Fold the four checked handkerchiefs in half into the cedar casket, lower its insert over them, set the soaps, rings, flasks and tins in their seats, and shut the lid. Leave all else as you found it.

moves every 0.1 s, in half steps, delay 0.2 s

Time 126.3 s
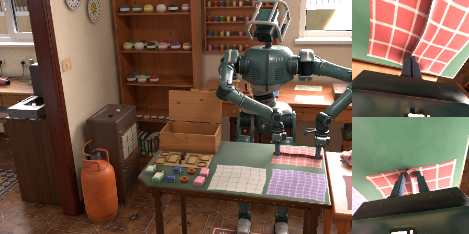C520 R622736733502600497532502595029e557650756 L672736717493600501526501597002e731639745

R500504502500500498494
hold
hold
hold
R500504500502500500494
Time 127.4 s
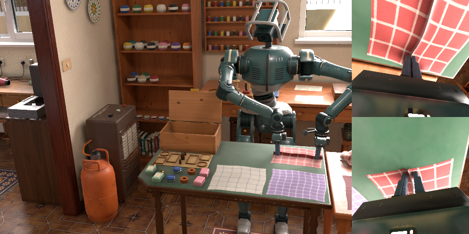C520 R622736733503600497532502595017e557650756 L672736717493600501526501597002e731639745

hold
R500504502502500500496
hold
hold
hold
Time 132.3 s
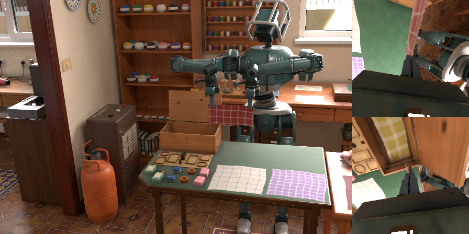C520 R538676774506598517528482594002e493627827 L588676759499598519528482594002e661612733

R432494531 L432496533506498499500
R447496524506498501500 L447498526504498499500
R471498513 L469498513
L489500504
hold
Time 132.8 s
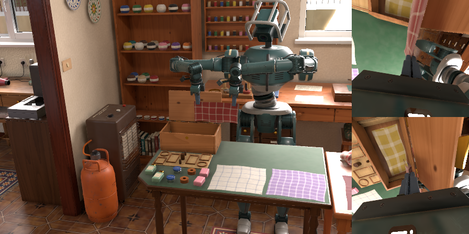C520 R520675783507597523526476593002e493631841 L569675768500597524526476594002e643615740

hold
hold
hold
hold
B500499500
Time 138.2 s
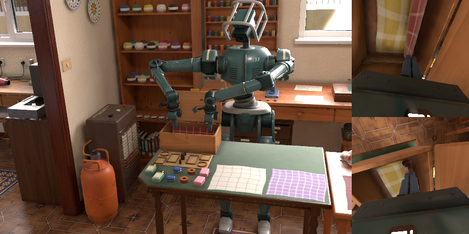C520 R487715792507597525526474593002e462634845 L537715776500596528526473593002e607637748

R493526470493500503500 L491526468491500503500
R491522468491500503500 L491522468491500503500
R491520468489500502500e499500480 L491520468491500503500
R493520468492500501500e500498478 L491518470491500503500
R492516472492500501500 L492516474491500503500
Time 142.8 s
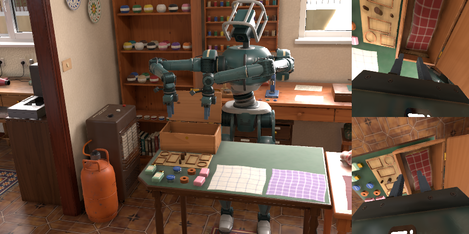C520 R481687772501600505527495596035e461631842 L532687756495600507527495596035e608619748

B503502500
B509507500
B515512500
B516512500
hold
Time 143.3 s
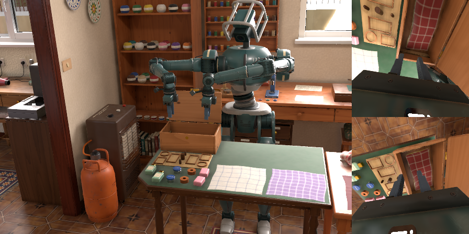C520 R482687771502600505527495596035e462631840 L532687755495600507527495596035e609619746

hold
B500500500
B501501500
B502502500
B503503500
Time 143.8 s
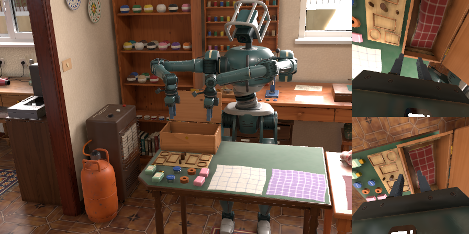C520 R484687766502600505527495596035e464631835 L534687750495600507527495596035e611619741

B504503500
B505504500
B506504500
B507505500
B507505500
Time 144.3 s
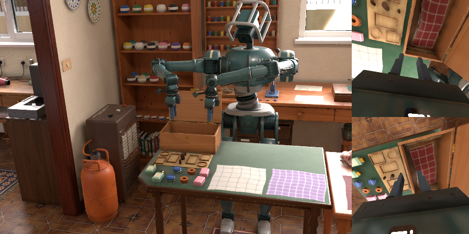C520 R485687764501600505527495596035e465631833 L536687748495600507527495596035e612619739

B507505499
B507505499
B508506500
B508506500
B509507500
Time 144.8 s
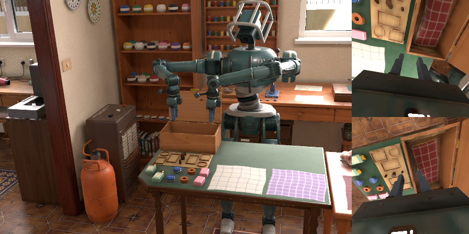C520 R487687760501600505527495596035e467631829 L537687744495600507527495596035e614619735

B509507500
B509507500
B508506500
B508506500
B509506500
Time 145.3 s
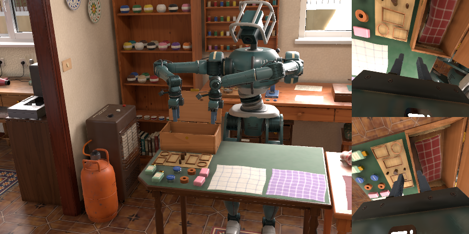C520 R489687754501600505527495596035e470631824 L540687738495600507527495596035e616619730

B509507500
B509507500
B508506500
B508505500
B507505500
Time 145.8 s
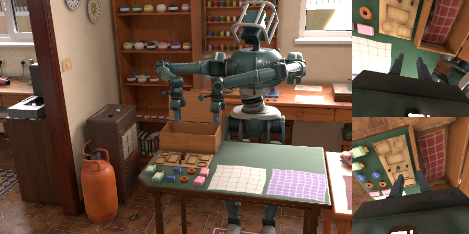C520 R492687749501600505527495596035e472631818 L542687733495600507527495596035e619619725

B507505500
B506505500
B506505500
B505504500
B504503500
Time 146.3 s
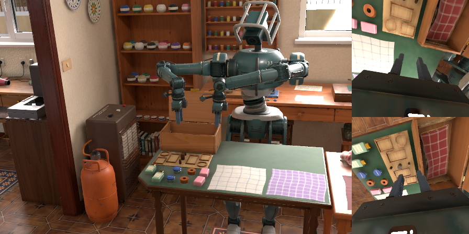C520 R494687745501600505527495596035e474631814 L544687729495600507527495596035e620619720

B504503500
B503503500
B503502500
hold
hold
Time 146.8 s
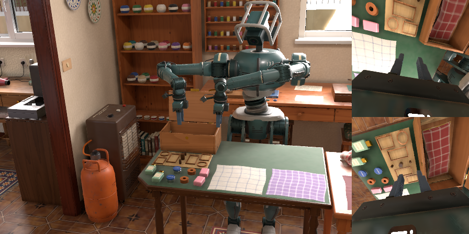C520 R495687742501600505527495596035e475631811 L545687726495600507527495596035e622619718

hold
hold
hold
hold
hold
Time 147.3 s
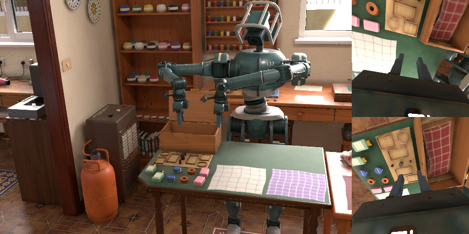C520 R495687742501600505527495596035e475631811 L545687726495600507527495596035e622619717

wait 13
R513502482 L513502482
R529504460498500500504 L529504462498500500504
R544506441 L544506442
R552508430498500498504 L552506432498500502503
R557508424496500497500 L555508426
R557506424496500497503 L555508426498500502500
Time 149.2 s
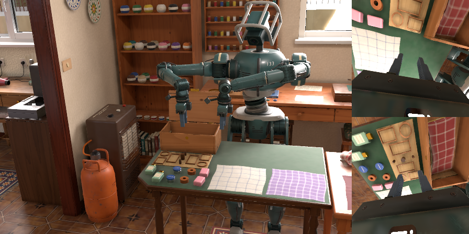C520 R500688734501600504527495596039e475630802 L550688719495600506527495596039e627619714

R557508426496500499500 L555508428
R557508424496500499500 L557508426498500500505
R555508424496500497500e532496420 L557508426498500500500
R557508424496500497505 L557506426496498501500
R555506424 L555506426
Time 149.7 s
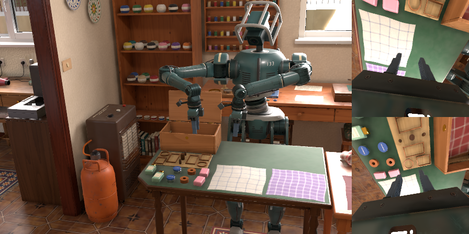C520 R514690714502600502527498596044e480631780 L565690699494600504527497596047e641621708

R555510426496500499500 L553510428498500500503
R548528431 L546528431498500500500
R539548440 L537548437
R532562442 L532562442
R530566444 L528564444
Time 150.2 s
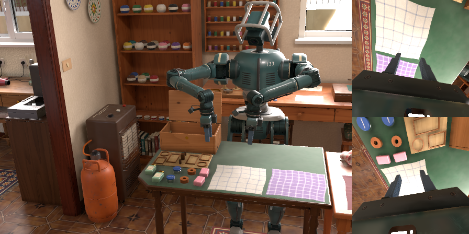C520 R528693694503600500527500596049e491632759 L579693680493600502526500596050e652624705

R524558455498500498500 L522556453
R518546466 L516544464
R507526481 L509526481
hold
R500500500
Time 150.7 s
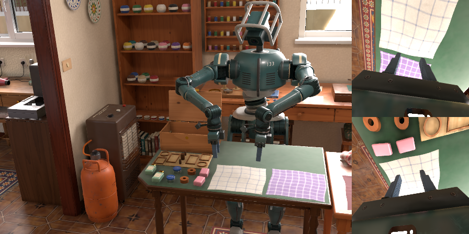C520 R535708681504600499527500596049e502639748 L586708667493600502526499596050e651634705

R500500500
R500502500 L500502498
R500516500 L502516498
R500534502 L502534500
R502552502 L504554501
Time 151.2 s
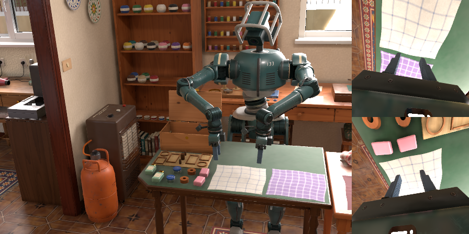C520 R535709680504600499527500596049e503640747 L587710666493600502526500596050e651635705

R501560504 L506562501
R499560504 L506562501
R500558502 L502558500
R502554502 L500554500
R502548500 L500548500
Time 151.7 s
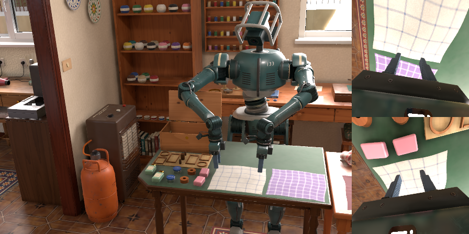C520 R536722681504600499526500596049e505646747 L588723666494600502527500596050e649643706

R500538500 L500540500
R500532500 L500532500
R500524500 L502522500
R500516500 L500516500
R500510500 L498510500
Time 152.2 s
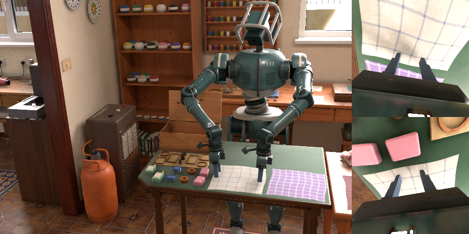C520 R536734681504600499526500596049e508652746 L588735666494600502527500596050e646650708

R500508500 L500508500
hold
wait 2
R500506500500500500494 L498506500500500500493
hold
hold
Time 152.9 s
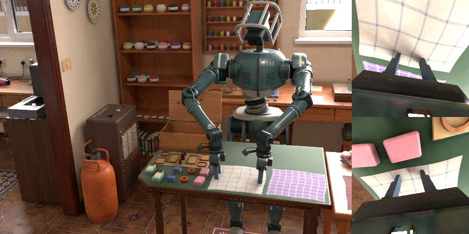C520 R536735681503600498526501596049e509654746 L588736666494600502527500596050e645652709

hold
R498506500502500500493 L500506500500500502494
hold
hold
hold
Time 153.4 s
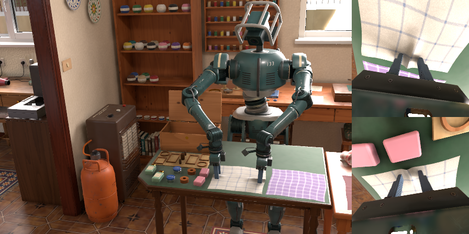C520 R536735681503600499526500597037e509654746 L588736666493600501527500596038e645652708

hold
R500506502500502500494 L500506500500500500493
hold
hold
hold
R500506502500500498493 L500506500500500500493
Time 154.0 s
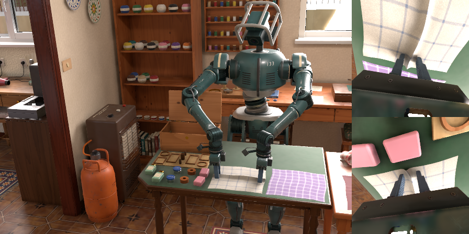C520 R536735681503600498527501596031e509653746 L588736666493600501527500596032e645652708

hold
R498506500
R498506500502500500500
R498506500502500500493 L500506498500500500493
hold
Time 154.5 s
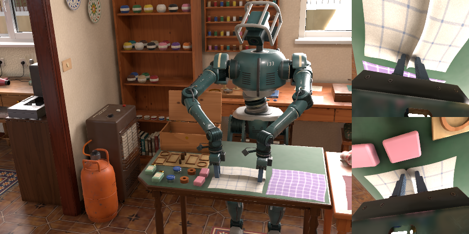C520 R536735681504600498527501596025e509654746 L588736666493600501527500596025e645652708

hold
hold
R500506502500500500494 L500506500500500500493
hold
hold
hold
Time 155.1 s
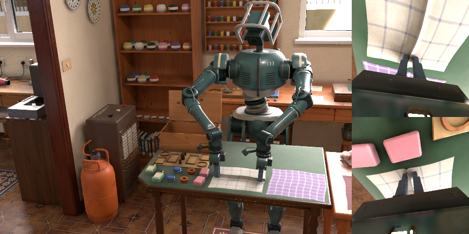C520 R536735681503600498527501596013e509654746 L588736666493600501527500596012e645652708

R500506502502500500495 L500506500500500500496
hold
L502506500500500500497
hold
R498506500500500500495
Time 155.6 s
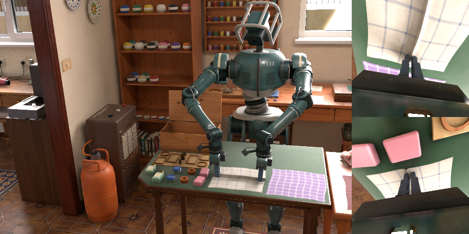C520 R536735681503600499527500596006e509654746 L588736666493600501527501596004e645652708

hold
hold
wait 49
R500492502 L502494500
R500476502 L502478500
R498458500 L500458500
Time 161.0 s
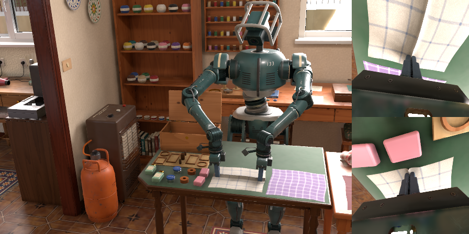C520 R536735681503600498526501596002e509654746 L588736666493600501527501596002e645651708

R498448500 L500448500e516460490
R500444500 L500446500
R500446500 L502446500
R498446500 L502446500
R498444498 L500444500
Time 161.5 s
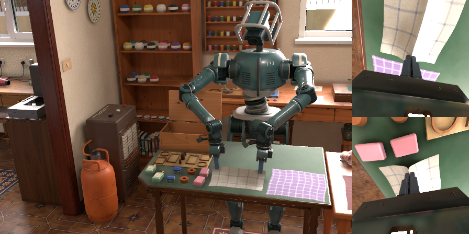C520 R536724681503600499527501596002e506648747 L588725666493600501527501596002e649644706

R498446500 L500446500
R500446502e492468501 L500446500
R497444508e487466506 L499444508
R493442515 L495440515
R489438527500498500500 L491436527
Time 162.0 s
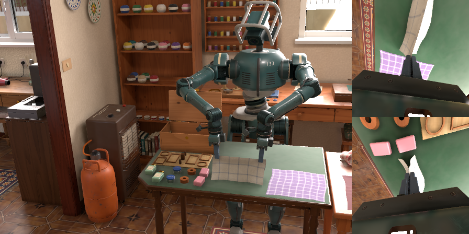C520 R536709681503600498527501596002e503640748 L588710666493600501526501596002e652635704

R486434536 L488436536
R483432542 L487434542
R483434542 L487434542
R483434542 L487434540
R483438544 L485438544
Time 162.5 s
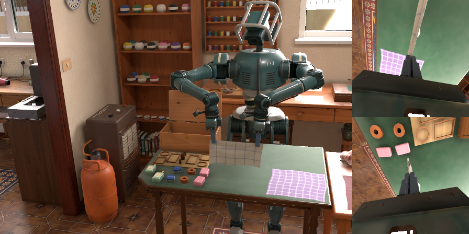C520 R533692690504600498526501596002e495632754 L585693675493600501526501596002e656625704

R478456559506500501500 L480456560504500499500e493466507
R473474577510500502500 L473476577509502497500e485474508
R469486586510500500500 L469488586511502496500
R469490588510500500500e465494565 L469488588511500496500
R469492590512500500500e469494566 L469490588511500496500
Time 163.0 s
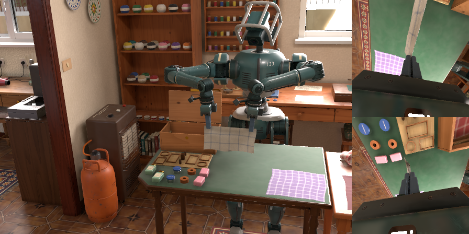C520 R528680705504600502526497596002e487627766 L579681691494600505527497596002e655615706

R469492590512500500500e473498566 L469490588511500498500
R471492588512500498500e474500573 L469492588511500498500
R471492588512500498500 L469490588511500498500
R471490588512500500500 L469490588513500496500
R469490588512500500500 L469490588511500496500
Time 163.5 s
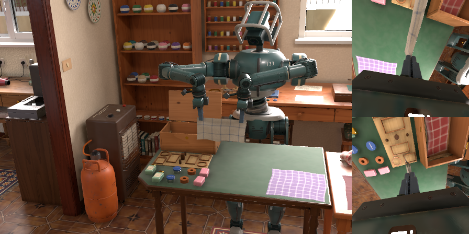C520 R520678729505599511527488596002e478626784 L571678714497599513526488596002e648613708

R469490588510500500500 L469490590511500498500
R471492586510500500500 L469488586511500498500
R475492575510498500500 L473490575511500498500
R480494558508498499500 L480492558
R491496531 L489496531504500501500
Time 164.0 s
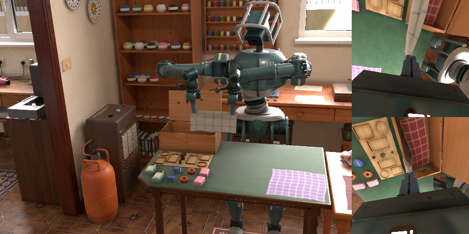C520 R513675752506598520526479594002e475629805 L563675737500597523526478594002e638612711

R498498512 L496500510
R500500500502500500500
hold
hold
hold
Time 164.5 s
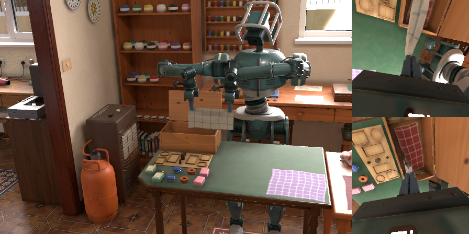C520 R511675758506597523526476594002e475630812 L561675743499597525526476594002e634612712

hold
hold
B497496500
B491489500
B484481500
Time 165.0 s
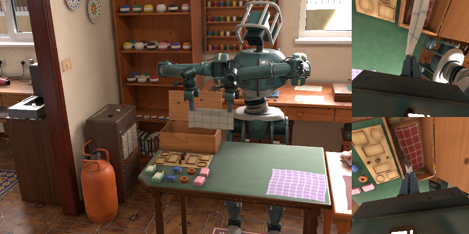C520 R511675758506597523526476594002e475630812 L561675743499597525526476594002e634612712

B480475500
B476471501
B473468501
B472466501
B472466500
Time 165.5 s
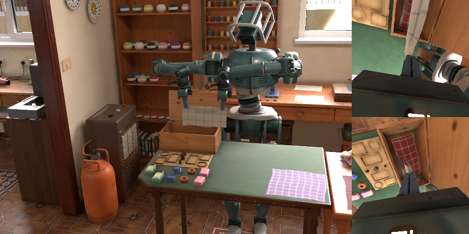C520 R502675770506597523525476594002e467630822 L552675755499597525526476594002e626612723

B475469500
B478473500
B482478500
B487484500
B493491500
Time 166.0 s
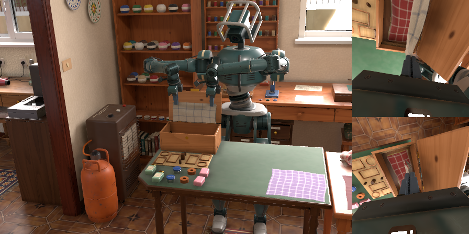C520 R489675787506597523525476594002e454630840 L539675771499597525526476594002e613612740

hold
hold
hold
hold
hold
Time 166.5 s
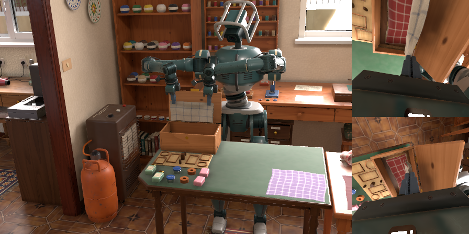C520 R486675790506597523525476594002e450630844 L536675774499597525526476594002e609612745

hold
hold
hold
hold
hold
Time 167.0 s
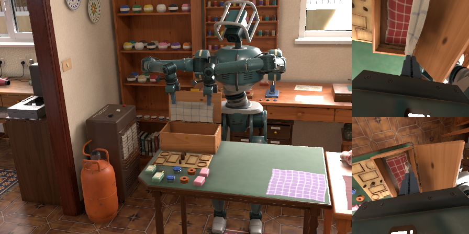C520 R486675790506597523525476594002e450630844 L536675775499597525526476594002e609612745

hold
R501514504502500500500 L501514504502500500500
R502528511504500499500 L503528509504500499500
R502540514504500499500 L506542513504500499500
R501548516504500499500 L506550515504500499500
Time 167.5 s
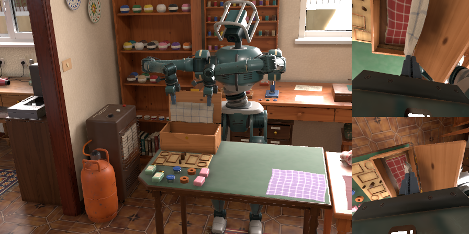C520 R487677791506597524525475593002e450630844 L536677775499597526526475593002e609613744

R503552519506500499500 L505552517507500497500
R503554519506502499500 L505552517507500497500
R503548517506502499500 L506548515506500499500
R504542515504500499500 L506544515504500499500
R504540513504500499500 L506540513504500499500
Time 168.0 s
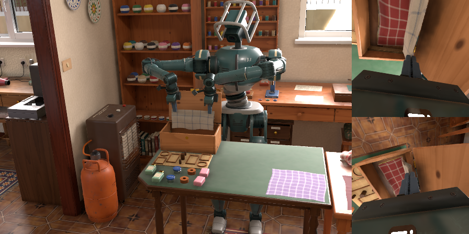C520 R487690795508595529526470592002e450632846 L538690779501595531525470592002e608620743

R502538514 L506538513
R502538514502500498500 L504536513502500498500
R502536512 L504536511502500498500
R501536504 L501536504
R499534496500500502500 L501534496498500502500
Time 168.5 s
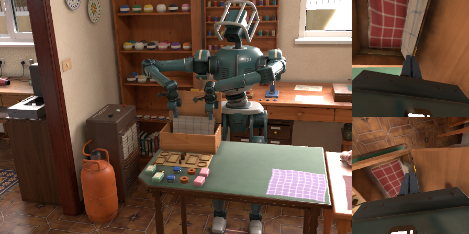C520 R488700799509594532525467591002e450633847 L539700783502594534525466591002e607627743

R496532485496500501500 L498532486496500501500
R493530479493500503500 L495532479494500501500
R492530474493500503500 L492532474492500501500
R492532472491500503500 L493530470491500503500
R493530470491500503500 L493530470491500503500
